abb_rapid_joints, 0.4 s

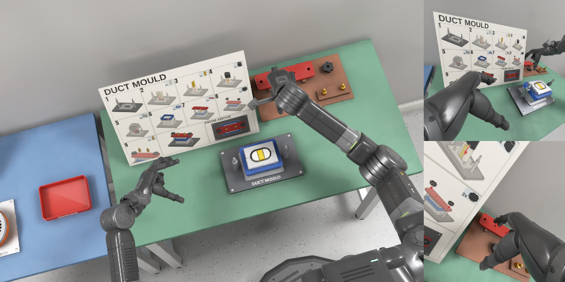R joints 46 19 -31 77 11 -81 43, 624 -225 84, 2 -1 -100, 94 -34 2, 96, tips 15 -10 124, 24 104 125, 6 104 126, -10 40 66, -22 39 59. L joints 46 43 -42 81 100 -57 8, 530 168 141, -26 -70 -67, -94 34 0, 96, tips 15 11 123, 24 -102 125, 6 -105 125, -10 -40 66, -21 -39 59. Torso joints 365. Base. Camera 39 177 1641, 34 -10 -94, -51 -85 -10
T_ROB_R: MoveAbsJ [46.2,19.5,-31.4,76.6,11.2,-81.0,42.6], vmax, fine, tool0;
T_ROB_R: g_MoveTo 96.0;
T_ROB_R: Set_thumb [15.2,-10.0,123.7];
T_ROB_R: Set_index [23.8,103.7,125.0];
T_ROB_R: Set_middle [6.1,103.5,125.7];
T_ROB_R: Set_ring [-9.8,40.3,66.1];
T_ROB_R: Set_little [-21.6,39.3,59.5];
T_ROB_L: MoveAbsJ [45.9,43.2,-41.7,80.9,99.9,-57.2,8.3], vmax, fine, tool0;
T_ROB_L: g_MoveTo 96.0;
T_ROB_L: Set_thumb [14.9,10.9,123.4];
T_ROB_L: Set_index [23.8,-102.4,125.4];
T_ROB_L: Set_middle [6.0,-105.2,125.1];
T_ROB_L: Set_ring [-9.8,-40.1,66.0];
T_ROB_L: Set_little [-20.9,-38.9,59.5];
Set_torso [365.3];
Set_base [0.0,0.0,0.0];

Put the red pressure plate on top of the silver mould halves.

T_ROB_R: MoveAbsJ [46.3,19.1,-31.8,77.1,10.7,-81.7,43.0], vmax, fine, tool0;
T_ROB_R: g_MoveTo 95.8;
T_ROB_R: Set_thumb [15.3,-9.8,124.1];
T_ROB_R: Set_index [24.1,103.3,125.0];
T_ROB_R: Set_middle [6.1,103.7,125.7];
T_ROB_R: Set_ring [-9.8,40.3,66.3];
T_ROB_R: Set_little [-21.4,39.4,59.6];
T_ROB_L: MoveAbsJ [45.4,43.8,-41.1,80.9,100.7,-57.4,7.5], vmax, fine, tool0;
T_ROB_L: g_MoveTo 95.5;
T_ROB_L: Set_thumb [15.0,10.5,124.1];
T_ROB_L: Set_index [23.2,-103.8,124.6];
T_ROB_L: Set_ring [-9.8,-40.1,65.6];
T_ROB_L: Set_little [-20.6,-38.9,59.5];
Set_base [23.0,-85.2,2.8];
